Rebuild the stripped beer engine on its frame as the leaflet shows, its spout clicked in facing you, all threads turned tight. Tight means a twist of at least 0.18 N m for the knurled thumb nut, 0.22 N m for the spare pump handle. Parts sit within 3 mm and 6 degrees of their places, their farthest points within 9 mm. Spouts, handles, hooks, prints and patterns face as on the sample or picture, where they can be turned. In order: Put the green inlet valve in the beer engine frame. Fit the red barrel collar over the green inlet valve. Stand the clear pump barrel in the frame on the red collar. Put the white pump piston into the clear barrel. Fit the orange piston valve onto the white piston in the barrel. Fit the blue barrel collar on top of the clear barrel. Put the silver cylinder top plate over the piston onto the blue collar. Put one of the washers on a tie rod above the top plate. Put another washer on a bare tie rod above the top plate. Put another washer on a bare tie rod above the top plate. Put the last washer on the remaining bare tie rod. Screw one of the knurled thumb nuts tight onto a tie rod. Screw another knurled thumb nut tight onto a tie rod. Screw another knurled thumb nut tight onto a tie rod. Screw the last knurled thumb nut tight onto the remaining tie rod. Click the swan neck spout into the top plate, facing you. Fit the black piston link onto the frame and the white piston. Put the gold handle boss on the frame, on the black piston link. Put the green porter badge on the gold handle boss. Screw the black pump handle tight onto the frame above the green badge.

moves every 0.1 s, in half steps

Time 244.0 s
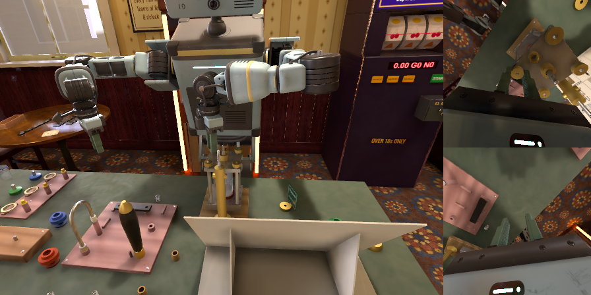C528 R385600441501600501432500574034e351539509 L490598427502600499529499404024e563535411

L503504499500604500500
L503504499500604500500
L501504498500604500500
L501504498500604500500e500500500
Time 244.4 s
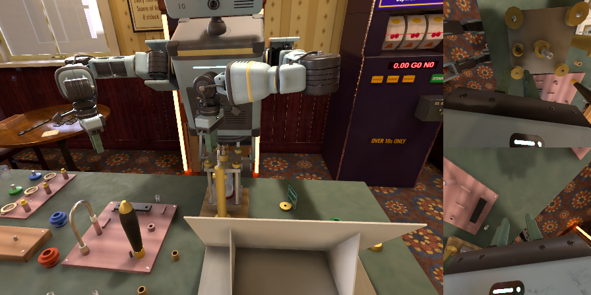C528 R385600441501600501432500574034e351539509 L490598427501600500453500412024e563535411

L501504496498604499500
L501504496498602499500
L501504496498602499500
L501504496500604500500e500500500
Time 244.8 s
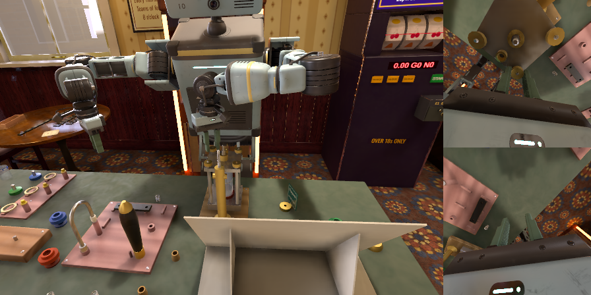C528 R385600441501600501432500574034e351539509 L490598427502600499408501460024e563536411

L501502496500604500500
L499502496498602499500
L499502496498602499500
L499502496500604500500e500498500
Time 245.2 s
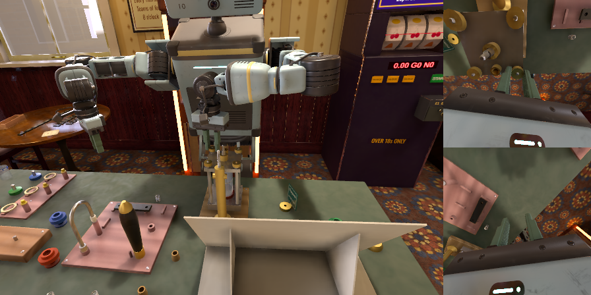C528 R385600441501600501432500574034e351539509 L490598427502600499407502536024e563536411

L499502496500604500500
L499502497499604502500
L499502497499602502500
L497502497499604502500e500498500
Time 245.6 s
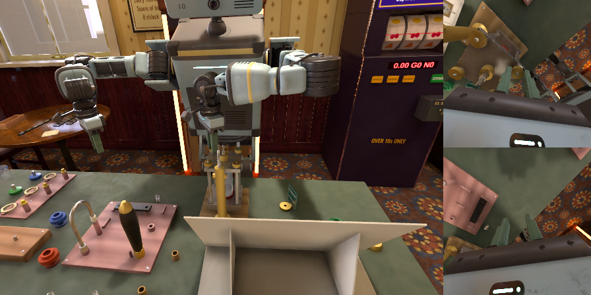C528 R385600440501600501432500574034e351539509 L490598427502600500468501595024e564536411

L497502497500596500500
L499502497500560500500
L501502498500522500500
hold
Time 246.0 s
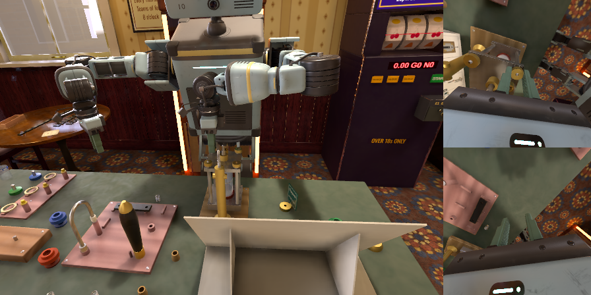C528 R385600441501600501432500574034e351539509 L490598427502600500504500600023e563536411

hold
L501502498500500500511
hold
hold
hold
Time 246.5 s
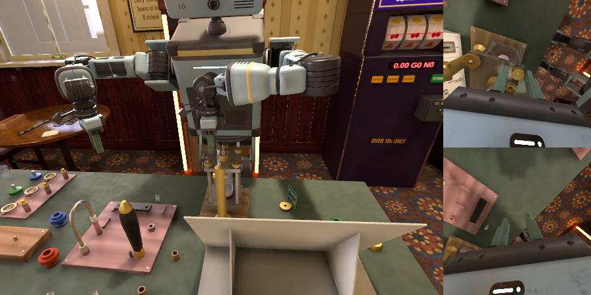C528 R385600440501600501432500574034e351539509 L490598427502600500504500600034e563536411

L500500500499492502500
L500500500500454500500
L500500500500416500500
L499500502500398500500e497494501
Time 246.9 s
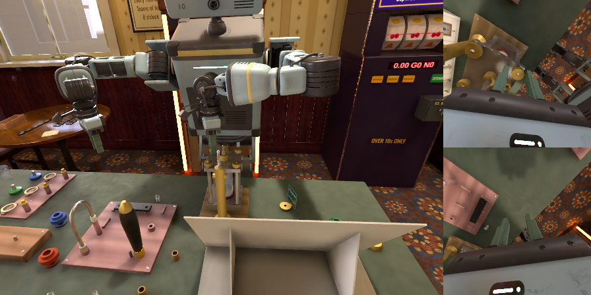C528 R385600440501600501432500574034e351539509 L490598427502600500472501596034e564537411

L500500500500394500500
L500500500500394500500
L500502500500394500500e498498499
L500500500500394500500
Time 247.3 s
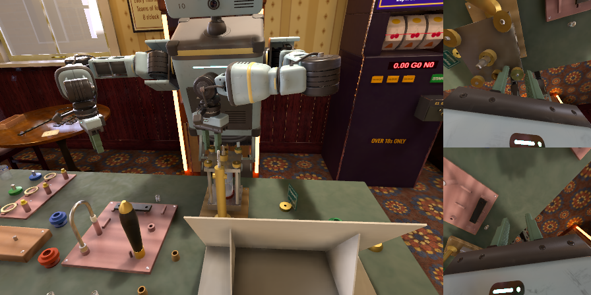C528 R385600440501600501432500574034e351539509 L490598427501600499411501546034e564536411

L500500500500394500500
L500498500500394500500
L500500500500394500500e497494501
L500500500500394500500
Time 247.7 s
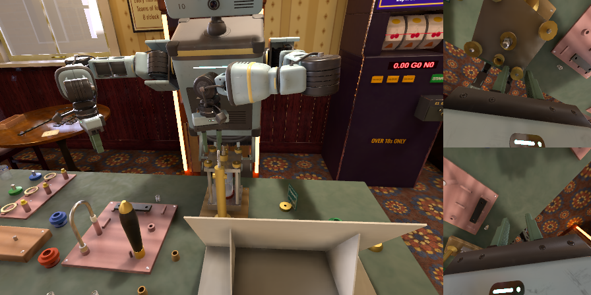C528 R385600440501600501432500574034e351539509 L490598427501600499405501468034e564535411

L500500500501394498500
L500502500501394498500e498498499
L500500500500394500500
L500500500500394500500
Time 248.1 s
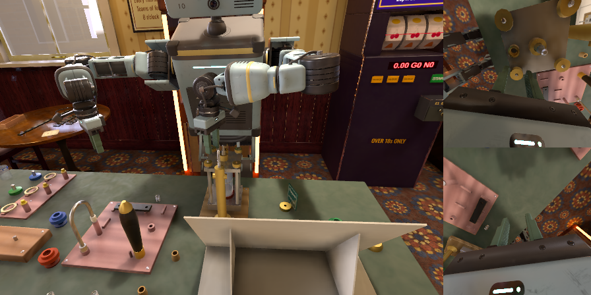C528 R385600440501600501432500574034e351539509 L490598427502600499457500410034e563535411

L500500500500394500500e500494500
L500500500500394500500
L500498500500394500500
L500500500500394500500
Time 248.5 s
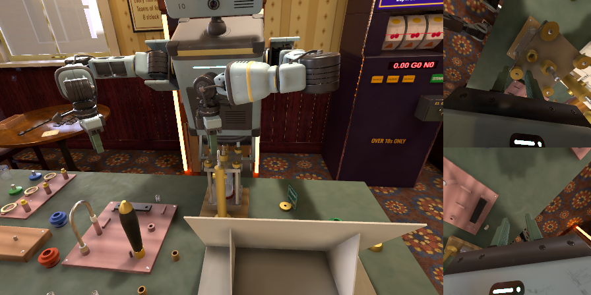C528 R385600440501600501432500574034e351539509 L490598427502600500536499407034e563535411

L500500500500394500500e500494500
L500500500500394500500
L500500500500394500500
L500500500500394500500
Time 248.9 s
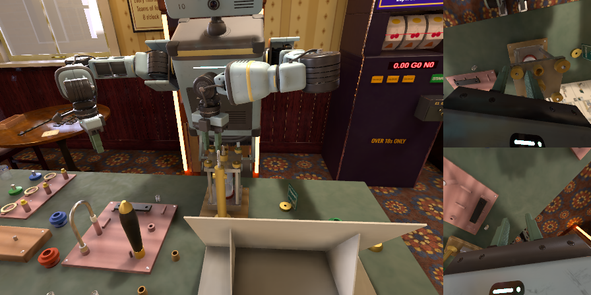C528 R385600440501600501432500574034e351539509 L490598427502600500592498461034e563534411

L500500500500394500500e502494501
L500500500500394500500
L500500500500400500500
L500502500500438500500
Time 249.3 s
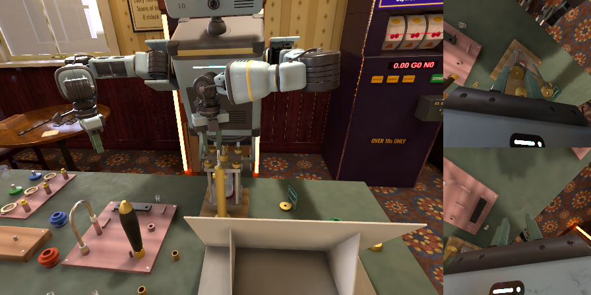C528 R385600440501600501432500574034e351539509 L490598427502600500593499538034e563534411

L500500500500478500500
hold
hold
L500500500500502500466
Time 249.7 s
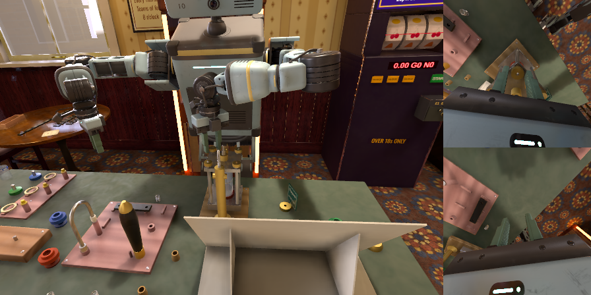C528 R385600440501600501432500574034e351539509 L490598427502600500588499547034e563534411

hold
hold
hold
L498500499500508500500
